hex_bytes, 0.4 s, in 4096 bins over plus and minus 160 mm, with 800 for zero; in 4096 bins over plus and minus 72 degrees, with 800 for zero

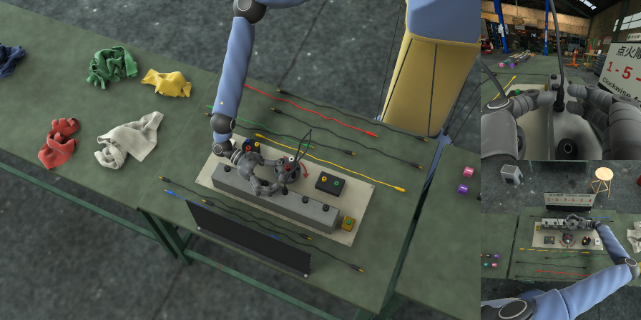R -6 1614 748, 81 14 -57, -57 -4 -82, 17, tips 0 -21 159, 15 19 160, -15 20 160. Base. Camera 2623, -8 88 47, 100 9 0

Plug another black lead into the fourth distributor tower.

9278095898047E37B8E35800800800800800800800800800800800800
